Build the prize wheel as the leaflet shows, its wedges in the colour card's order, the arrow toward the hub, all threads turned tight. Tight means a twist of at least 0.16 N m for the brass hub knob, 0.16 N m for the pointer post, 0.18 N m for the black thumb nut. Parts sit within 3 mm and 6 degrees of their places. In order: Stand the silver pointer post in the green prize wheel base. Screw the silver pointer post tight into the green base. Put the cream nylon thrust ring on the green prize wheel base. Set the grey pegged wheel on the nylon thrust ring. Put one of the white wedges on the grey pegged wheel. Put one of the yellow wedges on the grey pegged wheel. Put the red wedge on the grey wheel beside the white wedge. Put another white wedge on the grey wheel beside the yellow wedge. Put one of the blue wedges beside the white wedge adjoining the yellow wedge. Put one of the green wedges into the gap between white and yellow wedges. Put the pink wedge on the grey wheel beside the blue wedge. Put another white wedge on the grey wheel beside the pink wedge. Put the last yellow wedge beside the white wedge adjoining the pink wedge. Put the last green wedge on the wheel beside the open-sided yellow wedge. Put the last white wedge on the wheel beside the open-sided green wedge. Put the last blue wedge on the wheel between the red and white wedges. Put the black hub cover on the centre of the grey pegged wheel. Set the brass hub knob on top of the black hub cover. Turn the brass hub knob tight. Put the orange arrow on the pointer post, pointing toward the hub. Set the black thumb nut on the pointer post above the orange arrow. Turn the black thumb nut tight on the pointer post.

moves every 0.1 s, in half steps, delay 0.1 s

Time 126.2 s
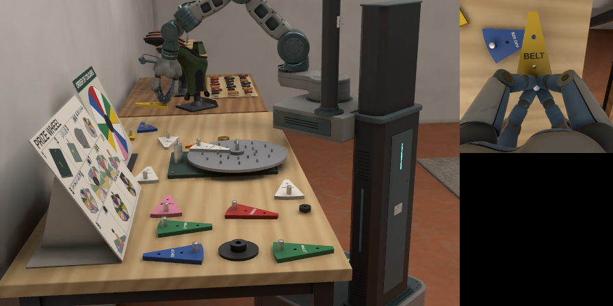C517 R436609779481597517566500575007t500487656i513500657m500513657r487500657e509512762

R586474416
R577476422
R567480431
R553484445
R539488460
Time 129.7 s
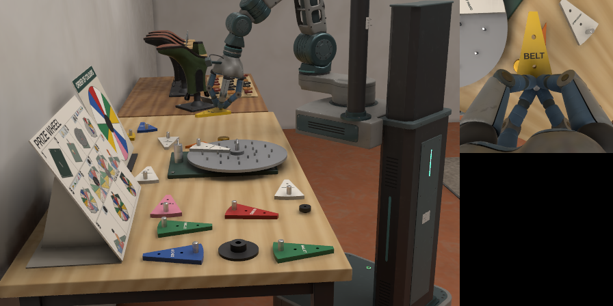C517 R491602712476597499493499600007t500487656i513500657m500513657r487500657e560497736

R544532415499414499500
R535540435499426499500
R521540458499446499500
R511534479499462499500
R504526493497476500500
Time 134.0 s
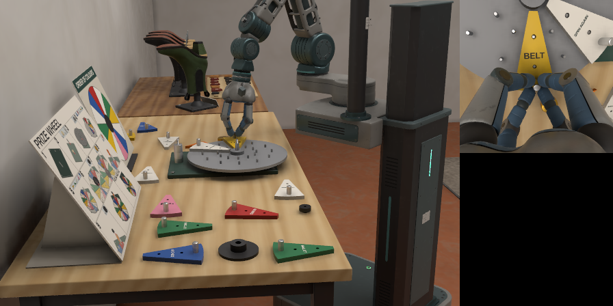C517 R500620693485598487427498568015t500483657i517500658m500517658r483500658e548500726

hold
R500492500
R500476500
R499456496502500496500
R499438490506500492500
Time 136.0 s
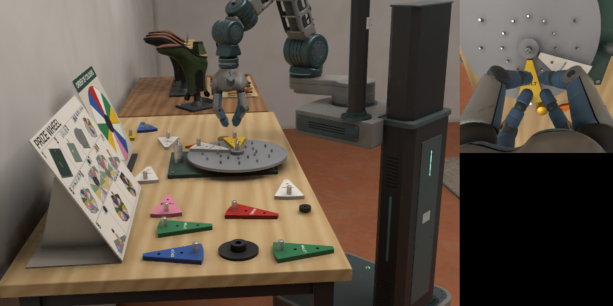C517 R497605670500600500425500567024t500479658i521500658m500521658r479500658e541501712

R503500497 B503500549
B503500558
R500500500500498500500 B503500565
B503500570
R500500500 B504500574
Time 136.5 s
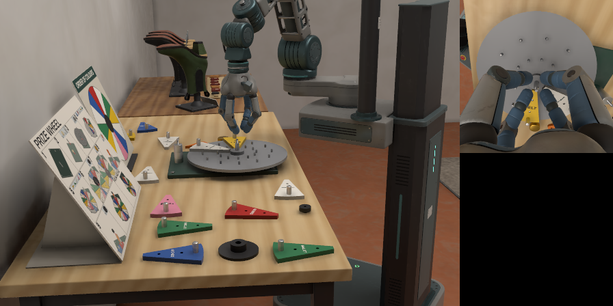C517 R505605648500600500413500549024t500479658i521500658m500521658r479500658e539501700

B504500576
R501500499 B504500575
B504500571
B504500566
B503500559
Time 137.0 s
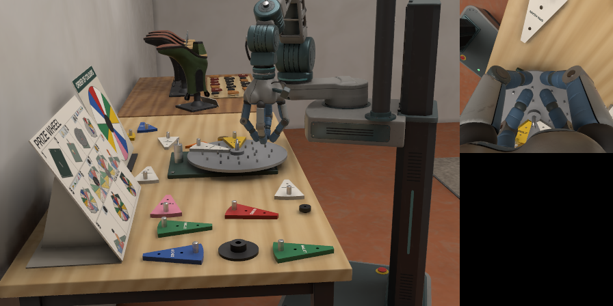C517 R522605622500600500403500522024t500479658i521500658m500521658r479500658e540501681

R499500501 B502500550
B502500539
B502500527
B501500515
R497498503500502500500
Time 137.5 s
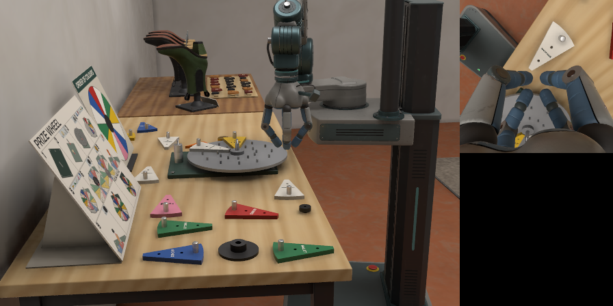C517 R534605610500600500400500507024t500479658i521500658m500521658r479500658e544501671

hold
R499500501
hold
hold
hold
R489500488500496500500t500499500i501500500m500501500r499500500
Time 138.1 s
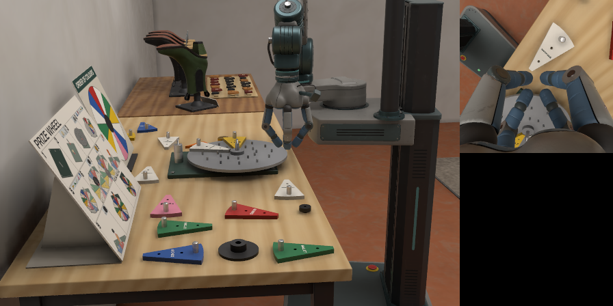C517 R534605610500600500400500507024t500479658i521500658m500521658r479500658e544501670

R477500472500492500500
R463500455500488500500
R454500442500482500500
R441500429500478500500
R433502417499474501500
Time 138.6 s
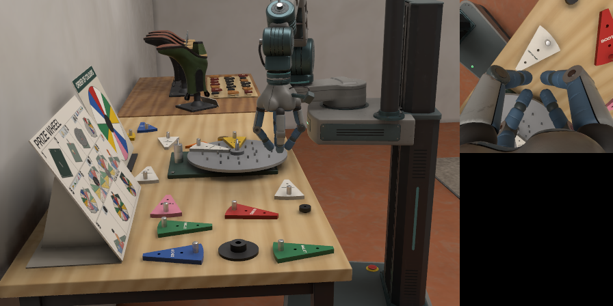C517 R527605602500600500400501498025t500478658i522500658m500522658r478500658e541504663

R429504413499474501500
R429508413499474501500
R429516413499472501500
R433526417499474501500
R445536430499476501500
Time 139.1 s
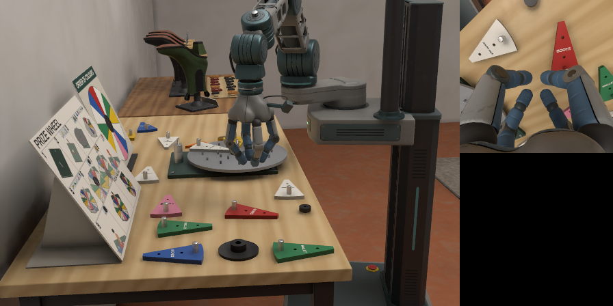C517 R508607579501600501403501474025t500478658i522500658m500522658r478500658e532517642

R459544448499480501500
R475544468499484501500
R488538484499490501500
R495522494499494501500
hold
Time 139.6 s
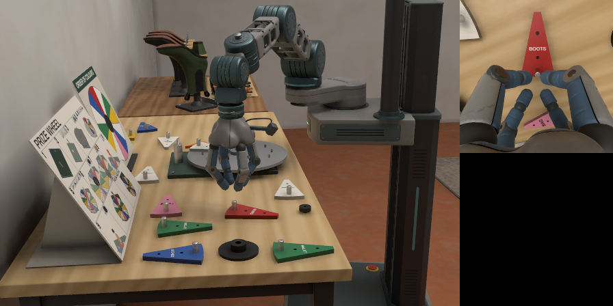C517 R498617567501600501409501459025t500478658i522500658m500522658r478500658e528532629

R501500499499500501500
hold
R501502501
R501516501
R501530501
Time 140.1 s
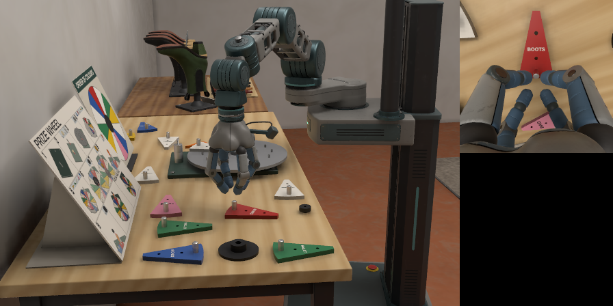C517 R498618567500600500409500458025t500478658i522500658m500522658r478500658e528532629

R501540499
R501542501
R500532500
R500520500
R500508500
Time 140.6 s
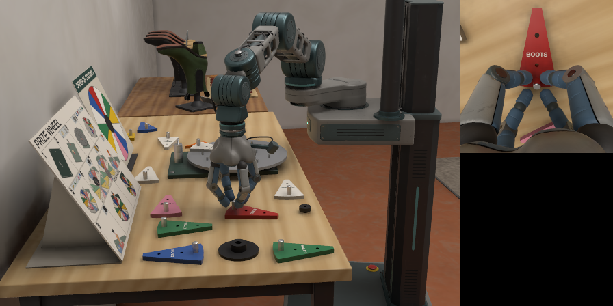C517 R498628567500600500409500458025t500478658i522500658m500522658r478500658e527536628

hold
hold
hold
Rt500505500i495500500m500495500r506500500
hold
Rt500505500i495500500m500495500r506500500
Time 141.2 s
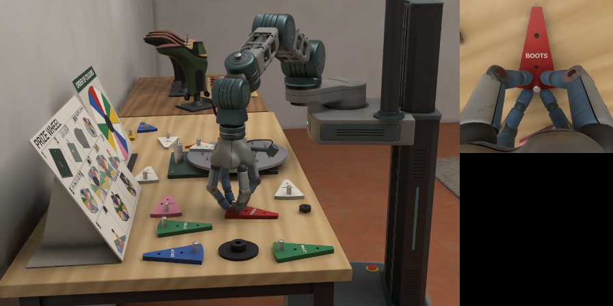C517 R498629567500600500409500458024t500479658i521500658m500521658r479500658e527537628

Rt500505500i495500500m500494500r506500500
Rt500505500i495500500m500495500r506500500
Rt500505500i495500500m500494500r506500500
Rt500502499i499500499m500498499r502500499
Rt500505497i491500495m500491495r509500495
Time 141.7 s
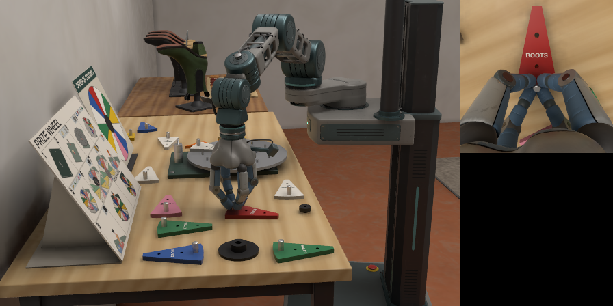C517 R498629567500600500409500458009t500486658i515500658m500515659r487500659e527536628

Rt500510494i483500490m500483490r517500490
Rt500514492i478500487m500478487r522500486
R500496500i479500488
R500482500i480500488
R498464504
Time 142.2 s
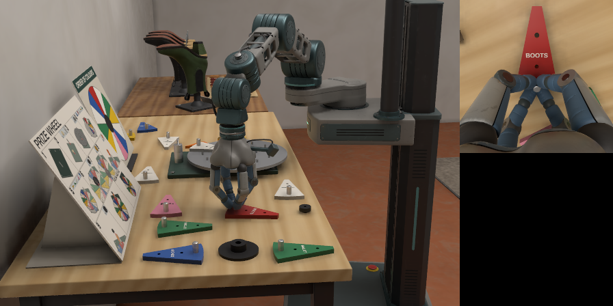C517 R498628567500600500409500458007t500488657i513500657m500513657r488500657e527536628

R492456524500496500500
R484458548500492500500
R472466576500490500500
R467474597500488500500
R464482608500488500500
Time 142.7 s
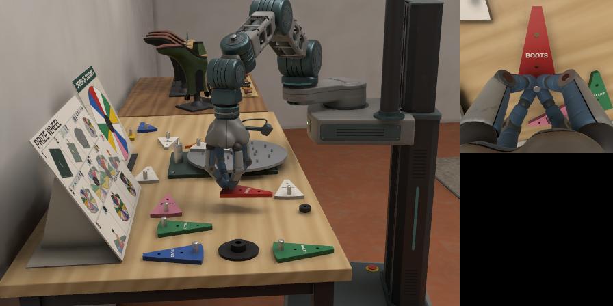C517 R494619579499600500412499452007t500488657i513500657m500513657r488500657e526527636

R463486612501486499500e479464589
R463492615501486499500
R460496618501486499500
R461496616501486499500
R461496613500486500500
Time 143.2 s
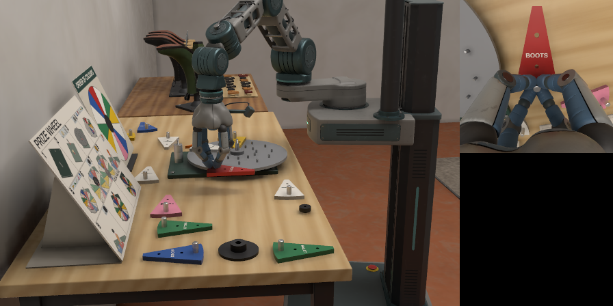C517 R484616609499600500419499441007t500488657i513500657m500513657r488500657e521517659

R460496615500488500500
R463494615501488499500
R461496613501486499500
R463496609501486499500
R467496597500488500500
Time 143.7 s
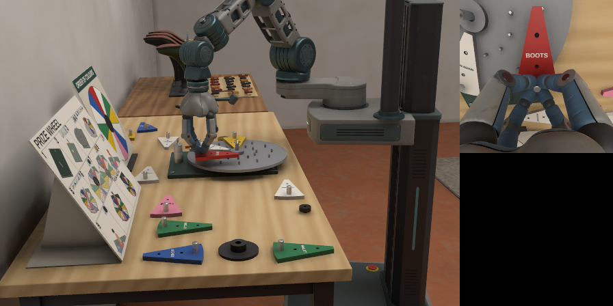C517 R474615640500600499427499432007t500488657i513500657m500513657r488500657e518511680

R474496580500492500500
R481498559501494499500
R486498541503496500500
R491500525501496501500
R494498517
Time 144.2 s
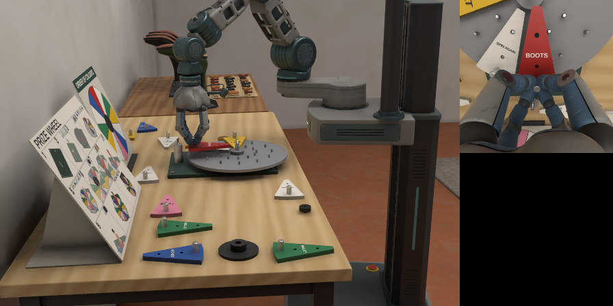C517 R469614657500600500432500427007t500488657i513500657m500513657r488500657e517509692

hold
hold
hold
hold
R500502500
R499506499
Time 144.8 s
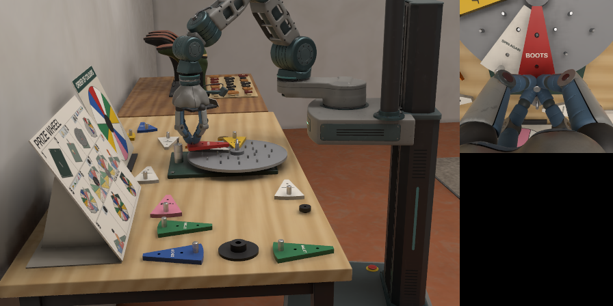C517 R468614658500600500432500427007t500488657i513500657m500513657r488500657e517508693

R499508499
R499510499
R500510500
R500512500
R500510500
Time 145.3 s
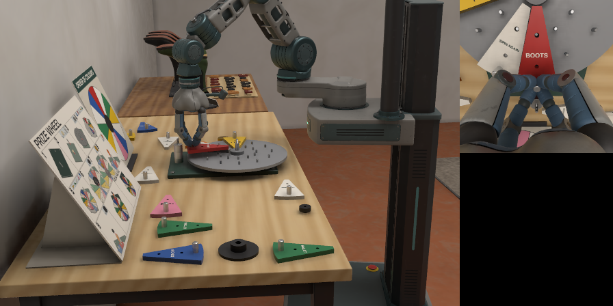C517 R468617658500600500432500427007t500488657i513500657m500513657r488500657e516509692

R500510500
R500508500500498500500
R500510500
R500510500
R500508500
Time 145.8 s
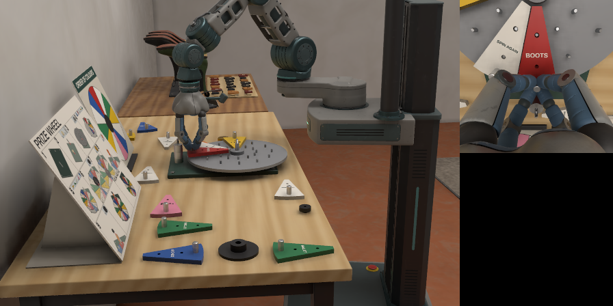C517 R468619658500600500433500426007t500488657i513500657m500513657r488500657e515510691

R500504500
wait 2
Rt500508495i486500492m500485491r515500491
Rt500502499i496500498m500496498r504500498
Rt500499500i501500500m500501500r499500500
Rt500497500i503500500m500503500r497500500
Rt500495500i505500500m500505500r494500500
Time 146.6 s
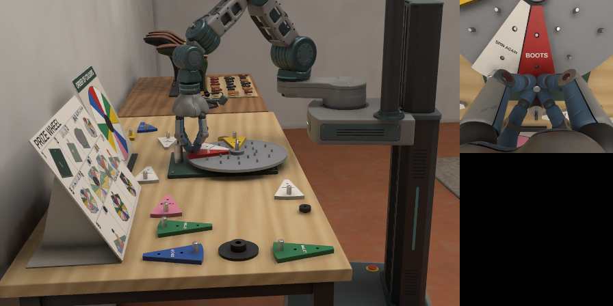C517 R468621658500600500433500426010t500486657i515500657m500515658r486500658e515511691

Rt500491500i508500500m500508500r491500500
Rt500494501i506500500m500506500r493500500
hold
R501496501i501500500
R501480501
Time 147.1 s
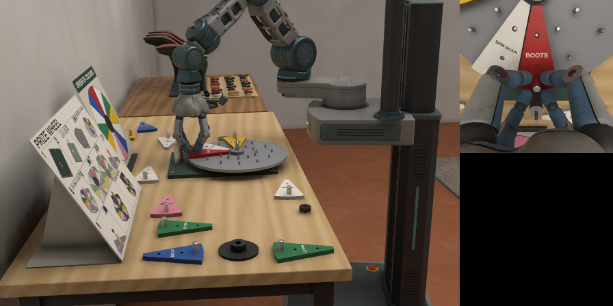C517 R468620658500600500433500426025t500478658i522500657m500522658r478500658e515511691

R503462503500504500500
R511450506500516500500
R525450512500528497500
R532468522500530497500
R530488538500530500500
